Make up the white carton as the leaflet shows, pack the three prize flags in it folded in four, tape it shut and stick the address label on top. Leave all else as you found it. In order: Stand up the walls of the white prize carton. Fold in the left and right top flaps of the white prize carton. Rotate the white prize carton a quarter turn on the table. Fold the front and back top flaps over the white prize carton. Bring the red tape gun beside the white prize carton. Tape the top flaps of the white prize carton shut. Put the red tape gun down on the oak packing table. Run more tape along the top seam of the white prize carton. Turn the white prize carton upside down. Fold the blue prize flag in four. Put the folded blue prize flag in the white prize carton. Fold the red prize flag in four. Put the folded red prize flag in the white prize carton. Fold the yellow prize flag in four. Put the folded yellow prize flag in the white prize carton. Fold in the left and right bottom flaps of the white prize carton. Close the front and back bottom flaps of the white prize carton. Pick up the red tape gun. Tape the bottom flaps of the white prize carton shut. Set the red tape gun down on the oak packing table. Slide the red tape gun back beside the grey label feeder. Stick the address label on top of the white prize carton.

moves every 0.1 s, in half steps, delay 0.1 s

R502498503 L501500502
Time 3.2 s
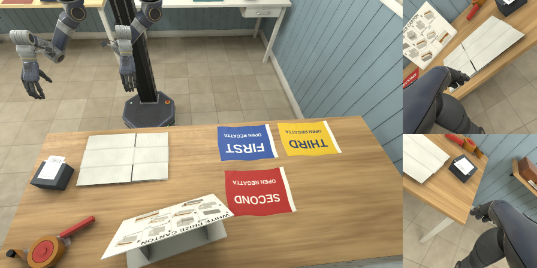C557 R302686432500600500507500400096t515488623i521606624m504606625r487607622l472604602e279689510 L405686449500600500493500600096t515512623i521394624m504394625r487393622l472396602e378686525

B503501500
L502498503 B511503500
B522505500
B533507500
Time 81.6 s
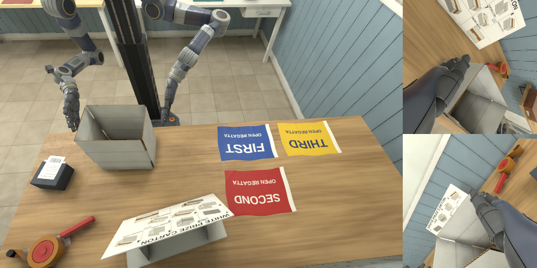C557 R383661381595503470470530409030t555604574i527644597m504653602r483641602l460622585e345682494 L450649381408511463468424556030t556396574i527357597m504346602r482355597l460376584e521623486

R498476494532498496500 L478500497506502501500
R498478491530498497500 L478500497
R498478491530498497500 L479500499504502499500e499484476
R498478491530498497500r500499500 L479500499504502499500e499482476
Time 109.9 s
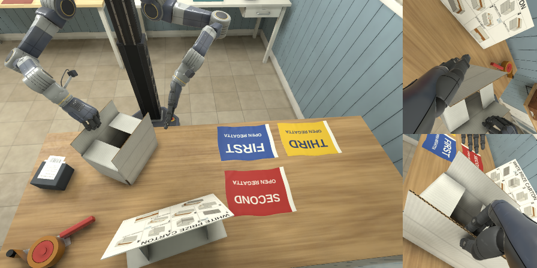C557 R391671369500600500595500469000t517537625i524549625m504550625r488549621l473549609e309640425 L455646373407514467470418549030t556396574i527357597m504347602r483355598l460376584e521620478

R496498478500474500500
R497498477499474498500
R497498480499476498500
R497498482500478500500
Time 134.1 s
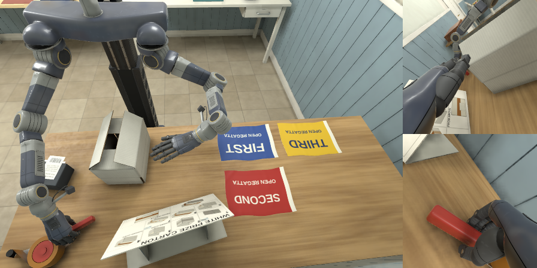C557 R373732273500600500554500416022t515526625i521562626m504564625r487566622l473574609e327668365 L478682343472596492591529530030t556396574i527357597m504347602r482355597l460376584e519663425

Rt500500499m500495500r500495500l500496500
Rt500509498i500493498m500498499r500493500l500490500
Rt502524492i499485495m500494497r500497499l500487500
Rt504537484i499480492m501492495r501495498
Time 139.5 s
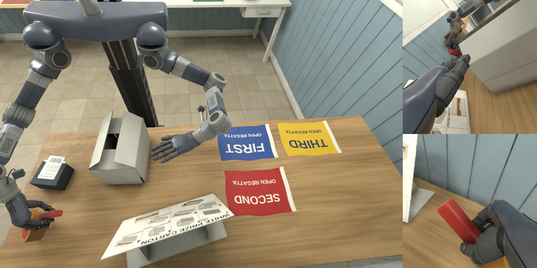C557 R363699281550587506524493403016t515531624i516562626m504560625r488558621l475558608e308671377 L478682343472596492591529530030t556396574i527357597m504347602r482355597l460376584e519663425

R486484495501504492500
Rt503535484
hold
hold
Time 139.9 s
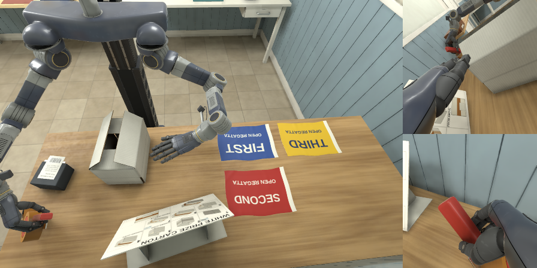C557 R360696280556583505520492402016t517531624i520563626m504560625r488558621l473558608e308670377 L478682343472596492591529530030t556396574i527357597m504347602r482355597l460376584e519663425

R500496503497500500500
R501500502497500502500
R515512503497502512500
R532524506494502522500e502494493
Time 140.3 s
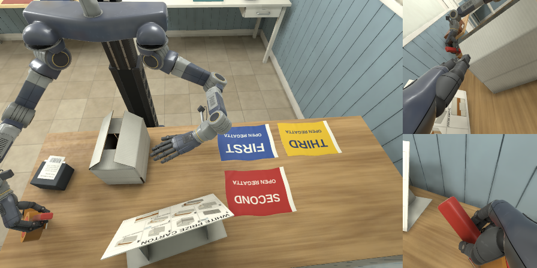C557 R360696280555583505520492402016t517531624i520563626m504560625r488558621l473558608e308671377 L478682343472596492591529530030t556396574i527357597m504347602r482355597l460376584e519663425

R538530506492502526500
R535530506493504528500t500535484i499473488
R534532505495504526500
R531532504494502525500
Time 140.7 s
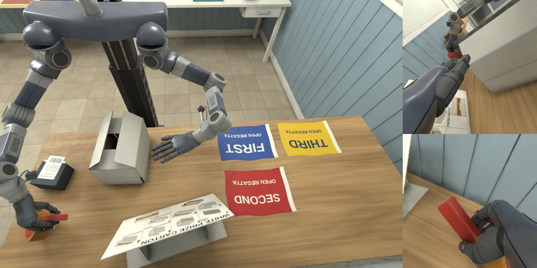C557 R367704280538592501519493402016t517531624i521563626m504560625r488558621l473558608e309670376 L478682343472596492591529530030t556396574i527357597m504347602r482355597l460376584e519663425

R525534503492502526500
R525534503491502524500
R522534503493500523500
R520534503494502522500
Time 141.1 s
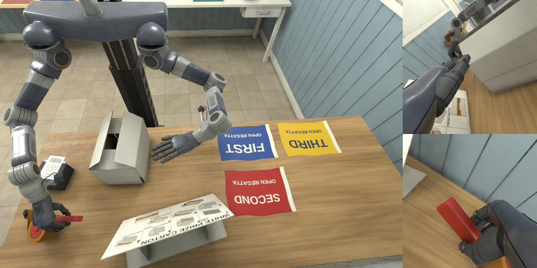C557 R373712280520598496519492402016t517531624i522562626m504560625r488558621l473559608e313670373 L478682343472596492591529530030t556396574i527357597m504347602r482355597l460376584e519663425

R514534502494502522500e525496483
R514532502496502521500e525494483
R511528502495502519500
R508528501493502518500
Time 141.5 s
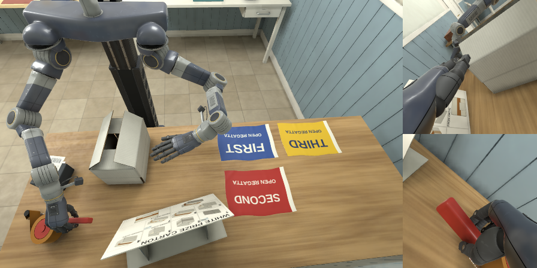C557 R376720280503600493519493402016t517530624i522562626m504560625r488559621l473559609e318669370 L478682343472596492591529530030t556396574i527357597m504347602r482355597l460376584e519663425

R507528500495502516500
R508524501497500515500
R506520501497500515500t499535484l501499500
R503520500495502514500
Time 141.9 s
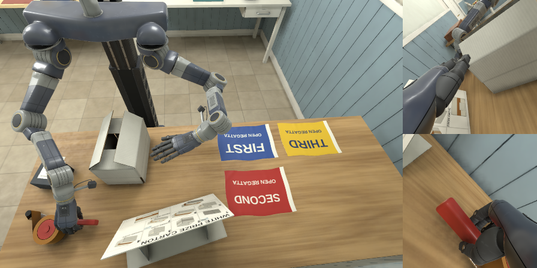C557 R378727280490599490518492402016t517530624i523562626m504560625r488559621l472559609e324670368 L478682343472596492591529530030t556396574i527357597m504347602r482355597l460376584e519663425

R501516502496500511500
R501512502497500510500
R498506501
hold
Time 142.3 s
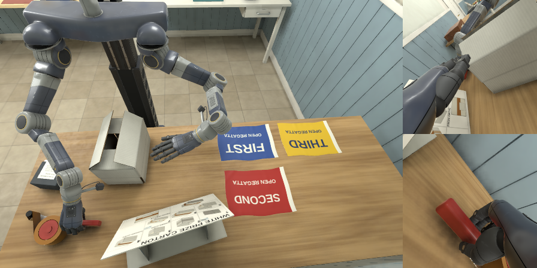C557 R379731279481597488518492402016t516530624i522562626m504560625r488559621l473559609e328670367 L478682343472596492591529530030t556396574i527357597m504347602r482355597l460376584e519663425

hold
hold
R500500503t499519494i498486495m500496498r500498500
Rt499500500i500499500m500499500r500499500
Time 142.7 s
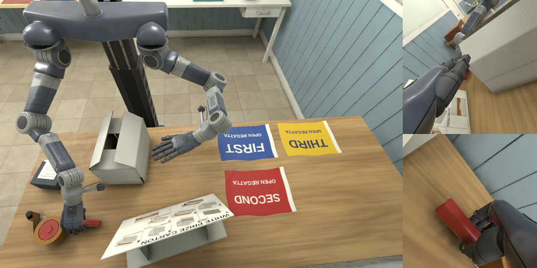C557 R379731279480597488518492402016t516530624i522562626m504560625r488559621l473559609e328671367 L478682343472596492591529530030t556396574i527357597m504347602r482355597l460376584e519663425

Rt500499500i500502500m500502500r500502500l500502500
Rt500498500i501503500m500503500r500503500l500504500
Rt500498500i500504500m500504500r500505500l500505500
Rt500494499i500508499m500508500r500509500l500509500
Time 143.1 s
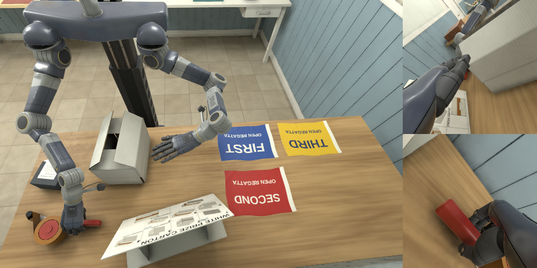C557 R379731279480597488518492402022t516527625i523565626m504563625r487561622l473561609e328671367 L478682343472596492591529530030t556396574i527357597m504347602r482355597l460376584e519663425

Rt500487499i499514499m500515500r500512500l499516501
Rt499487500i499513499m500515500r500516500l500514501
Rt499492500l500511500
Rl500507499
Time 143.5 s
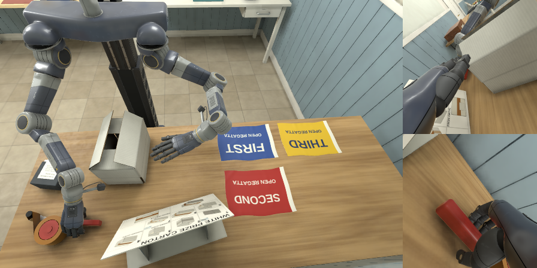C557 R379731279480597488518492402049t515514624i522579625m504579625r487577622l473577610e328671367 L478682343472596492591529530030t556396574i527357597m504347602r482355597l460376584e519663425

hold
Rr500501500
hold
hold
R497480502t500496500i500504500m500504500r500504500l500504500
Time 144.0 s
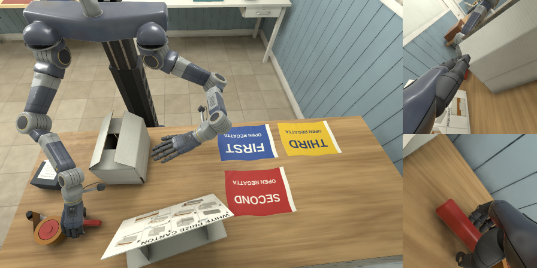C557 R379731279480597488518492402053t515513624i521580625m504581625r487581622l473583609e328671367 L478682343472596492591529530030t556396574i527357597m504347602r482355597l460376584e519663425

R497460502t500495500i500505500m500505500r500505500l501502501
R497452500502502499500e492478489
R494456499r500502500l500501500e493476488
R490460497504508492500l499502500
